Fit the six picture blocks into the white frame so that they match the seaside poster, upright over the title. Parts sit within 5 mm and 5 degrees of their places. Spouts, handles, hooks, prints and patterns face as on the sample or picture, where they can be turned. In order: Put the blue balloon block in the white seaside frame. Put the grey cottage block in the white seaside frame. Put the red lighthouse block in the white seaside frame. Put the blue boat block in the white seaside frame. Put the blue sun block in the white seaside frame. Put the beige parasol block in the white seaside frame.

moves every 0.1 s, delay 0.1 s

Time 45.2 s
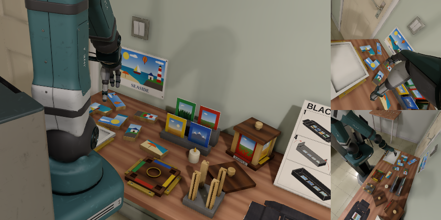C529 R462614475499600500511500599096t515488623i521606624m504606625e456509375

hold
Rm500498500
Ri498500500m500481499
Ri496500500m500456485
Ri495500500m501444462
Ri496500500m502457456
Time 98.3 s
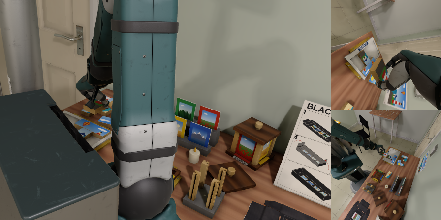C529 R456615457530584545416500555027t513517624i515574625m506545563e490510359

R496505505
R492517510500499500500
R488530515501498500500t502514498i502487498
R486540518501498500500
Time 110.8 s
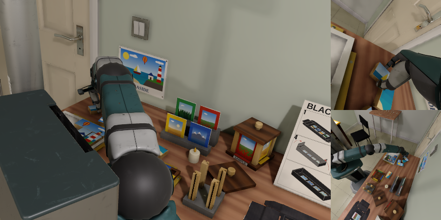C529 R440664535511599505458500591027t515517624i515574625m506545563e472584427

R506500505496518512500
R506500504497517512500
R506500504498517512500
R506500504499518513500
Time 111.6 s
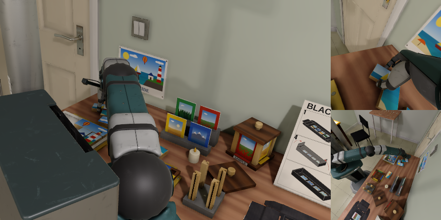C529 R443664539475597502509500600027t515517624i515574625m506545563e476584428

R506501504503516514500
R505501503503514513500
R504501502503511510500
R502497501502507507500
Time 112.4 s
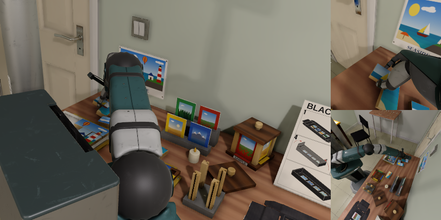C529 R445658541456588516534500594027t515517624i515574625m506545563e478576427

R490452480499493494500
R485455470499489492500
R481460463499486490500
R479464459498485489500
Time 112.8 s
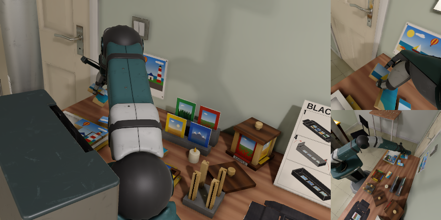C529 R441639532462592511523498597027t515517624i515574625m506545563e477558421

R478467457498484489500
R476470456499482489500
R476471455499482489500
R477471456498482489500
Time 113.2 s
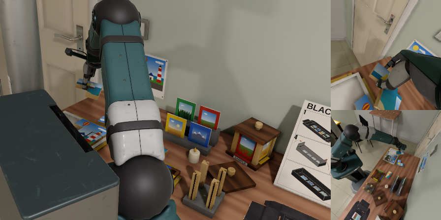C529 R432625513476597503498497600027t515517624i515574625m506545563e475540409

R478471460499483490500t500514498
R483478470499487493500
R490490483499493496500
R495498493499497498500
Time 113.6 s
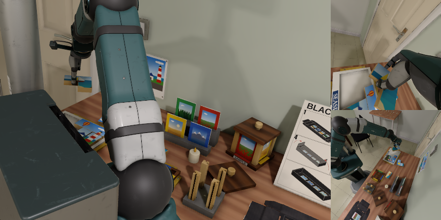C529 R426615498487599498477499597027t515517624i515574625m506545563e474530397

hold
hold
hold
hold
B500500498
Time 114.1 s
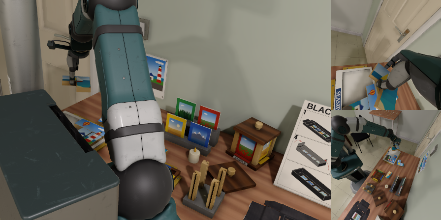C529 R425615497488599497476500597027t515517624i515574625m506545563e474529397

B500500491
B500500481
B500500470
R502499500 B500500460
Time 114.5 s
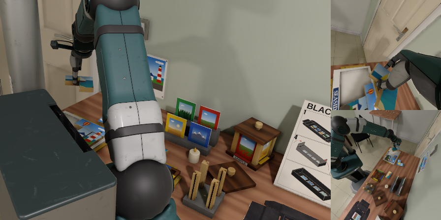C529 R428615498488599497477500597027t515517624i515574625m506545563e475529397

B500500451
B500500443
R501500500 B500500435
B500500430
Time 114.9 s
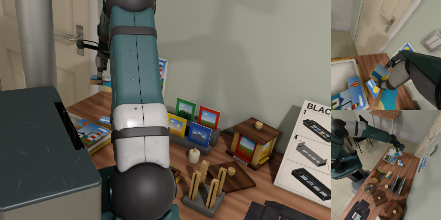C529 R453615505488599499492500600027t515517624i515574625m506545563e484529397

B500500425
B500500422
B500500419
B500500418
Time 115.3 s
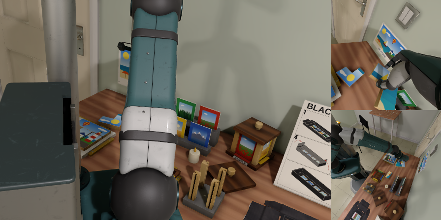C529 R485615508488599501511500599027t515517624i515574625m506545563e497529396

R501499499 B500500419
B500500421
B500500424
B500500428
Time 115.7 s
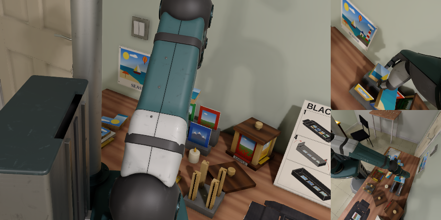C529 R531615501489599504537500593027t515517624i515574625m506545563e511529391

B500500435
B500500442
R500500500 B500500450
B500500458
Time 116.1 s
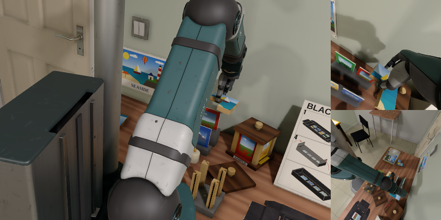C529 R562615488490599507555500583027t515517624i515574625m506545563e521529384

R500499500 B500500467
R500499500 B500500477
R499499500 B500500489
B498500497
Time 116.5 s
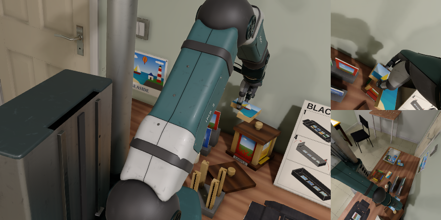C529 R577615479491599508563500577027t515517624i515574625m506545563e526529380

B492500501
B484500501
B475500501
B467500501
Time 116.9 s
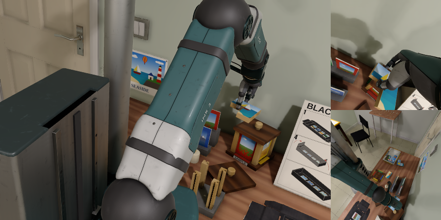C529 R576615479491599508564500577027t515517624i515574625m506545563e523529381

B459500501
B452500500
B446500500
B441500501
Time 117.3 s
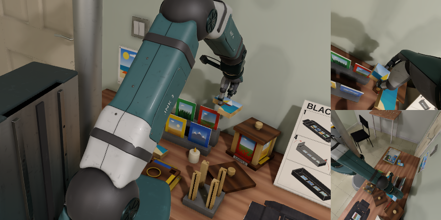C529 R559615485491599508564500577027t515517624i515574625m506545563e506529386

B436500501
B433500501
Rt499515498 B430500501
B429500501
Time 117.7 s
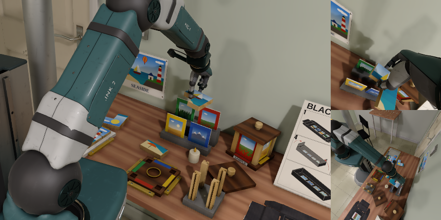C529 R533615493491599508563500577027t515517624i515574625m506545563e481529393

R500500500 B428500501
B428500501
B430500501
Rt502514498 B433500501
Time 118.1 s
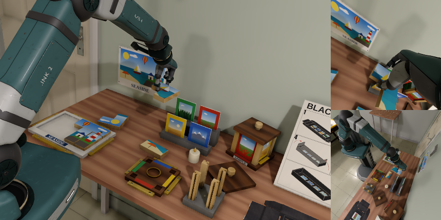C529 R503615502491599508563500578027t513517625i515574625m506545563e451529402

B437500501
B442500501
B448500501
B454500501
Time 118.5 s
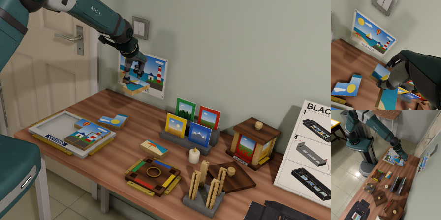C529 R479615509491599508563500578027t514517625i515574625m506545563e425529410

B460500501
B468500501
B476500500
B485500500
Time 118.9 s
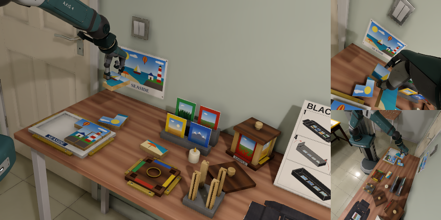C529 R459615515491599507563500578027t514517625i515574625m506545563e408529415

hold
hold
hold
hold
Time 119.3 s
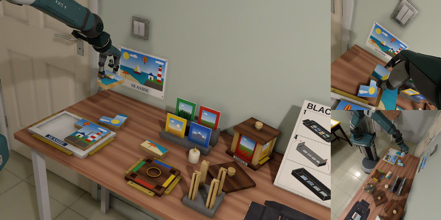C529 R455615516491599508563500578027t514517625i515574625m506545563e404529416

hold
R496498497
R490499493500499500500
R479508488500498500500
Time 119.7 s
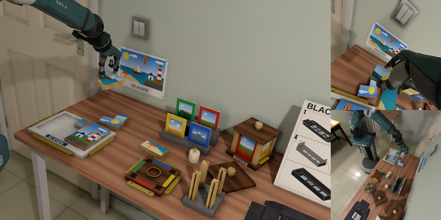C529 R455615515491599508563500578027t514517625i515574625m506545563e404529416

R471519483500497500500
R466528481500496500500
R463533480500496500500
R463535479500496500500
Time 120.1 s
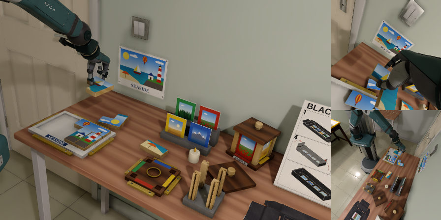C529 R446621510491599508560500580027t514517625i515574625m506545563e400525412

R464536480500496500500
R465538481499496501500
R466539482499496501500
R470538484500496500500t502515497i502487498
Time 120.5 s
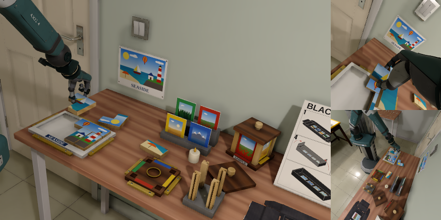C529 R430636501490599507555499584027t514517625i515574625m506545563e396524413

R476536487500496500500
R485528492
R493519497
R498509499
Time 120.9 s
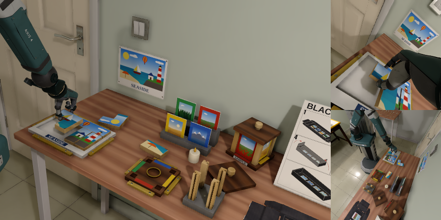C529 R419653494489599506550500587026t515518624i516575626m506545563e396528418

hold
hold
hold
hold
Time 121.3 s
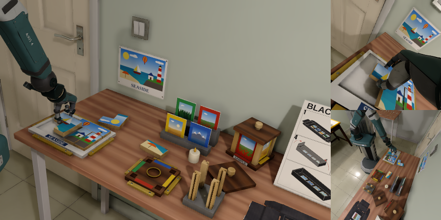C529 R418655494489599506550500587026t515518624i516575626m506545563e396529420

R498500499503502501500
R497500498505503501500
R497504498504502501500
R499509499
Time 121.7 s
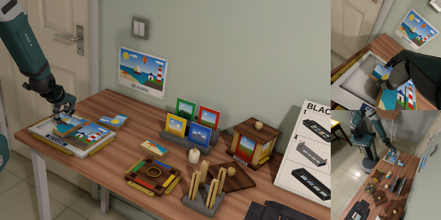C529 R418656494488599509552498586026t515518624i516575626m506545563e396529420

R503508501500500500500
R505504502
R504504501
R502508500
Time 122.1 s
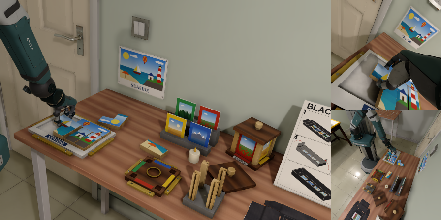C529 R418658494488599511553496585026t515518624i516575626m506545563e397531422

R501509500500500500500
R500507500
R501503499
R501500498
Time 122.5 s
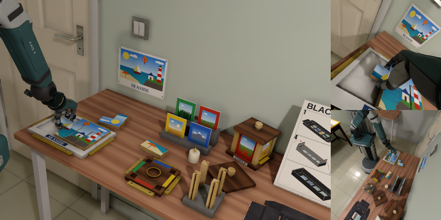C529 R418662494489599511553496585026t515518624i516575626m506545563e398533424

R501500498
hold
R500500499
hold
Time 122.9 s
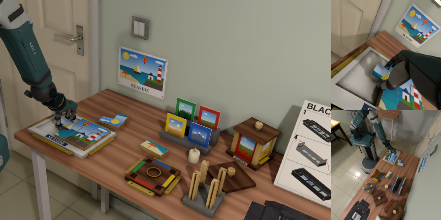C529 R419662494489599511553496585026t515518624i516575626m506545563e398533424

Rt501510498i500489498
Rt500503500i500496500
Rt500499500i500501500
Rt500497500i501503500
R500498500t500495500i500505500
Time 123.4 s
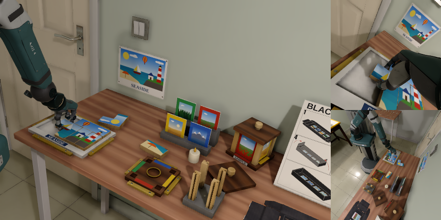C529 R419662494489599511553496585028t514517624i515576626m506545563e398533424

R500493500t500483500i500517500m500499505
R502486500500499499500t501477500i500522500m500500506
R512479504499498497500i500517500m500500506
R524476510497497495500i500510499m500500506
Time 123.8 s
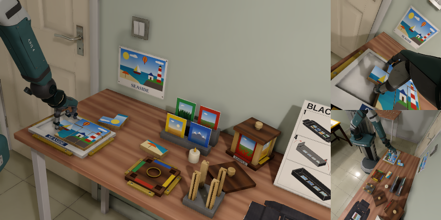C529 R419659494489599511553496585050t514503625i515592626m506544567e397532422

R536478516496496493500m500499505
R543483518496495492500
R547487519495494491500m500500502
R548489519495493491500
